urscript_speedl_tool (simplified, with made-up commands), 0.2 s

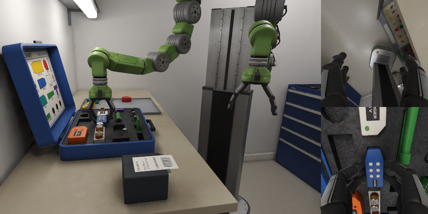R -246 302 904, 0 100 -1, 98 0 21, 36, tips 19 -26 147, 18 26 147, -18 27 146, -18 -26 146. L 337 199 769, 0 100 0, -93 0 37, 126, tips 18 74 147, 18 -74 147, -18 -74 147, -18 74 147. Base. Camera 1225, 1 26 97, 100 -3 0

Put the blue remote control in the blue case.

right: speedl(in_tool([0.004, 0.000, 0.023, 0.00, 0.00, 0.00]), a=5)
right: rq_move(212)
right: set_thumb([0.000, 0.000, 0.000])
right: set_index([0.000, 0.000, 0.000])
right: set_middle([0.000, 0.000, 0.000])
right: set_ring([0.000, 0.000, 0.000])
left: speedl(in_tool([0.000, 0.000, 0.000, 0.00, 0.00, 0.00]), a=5)
left: rq_move(0)
left: set_thumb([0.000, 0.000, 0.000])
left: set_index([0.000, 0.000, 0.000])
left: set_middle([0.000, 0.000, 0.000])
left: set_ring([0.000, 0.000, 0.000])
set_base([0.000, 0.000, 0.00])
